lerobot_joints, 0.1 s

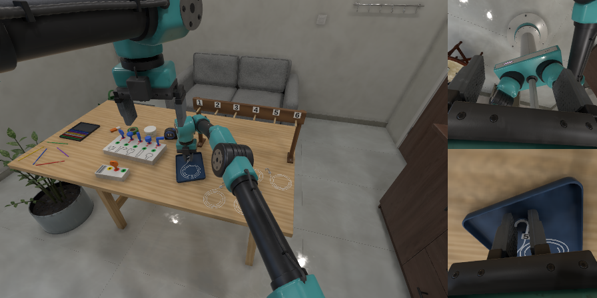R joints 8 76 29 159 -74 -155, 845 -259 18, -1 0 -100, -47 -88 0, 18. L joints -53 26 83 -12 88 25, 439 -93 514, 0 0 -100, -51 -86 0, 94. Camera 46 -40 732, 69 -36 -63, -47 -88 0
{"right_j1.pos": 8.4, "right_j2.pos": 76.0, "right_j3.pos": 28.6, "right_j4.pos": 159.3, "right_j5.pos": -73.9, "right_j6.pos": -154.9, "right_grip.pos": 20, "left_j1.pos": -53.3, "left_j2.pos": 25.6, "left_j3.pos": 82.7, "left_j4.pos": -11.8, "left_j5.pos": 88.0, "left_j6.pos": 24.6, "left_grip.pos": 100}

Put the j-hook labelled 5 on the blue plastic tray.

{"right_j1.pos": 8.4, "right_j2.pos": 76.0, "right_j3.pos": 28.6, "right_j4.pos": 159.3, "right_j5.pos": -73.9, "right_j6.pos": -154.9, "right_grip.pos": 11, "left_j1.pos": -53.3, "left_j2.pos": 25.6, "left_j3.pos": 82.7, "left_j4.pos": -11.8, "left_j5.pos": 88.0, "left_j6.pos": 24.6, "left_grip.pos": 100}
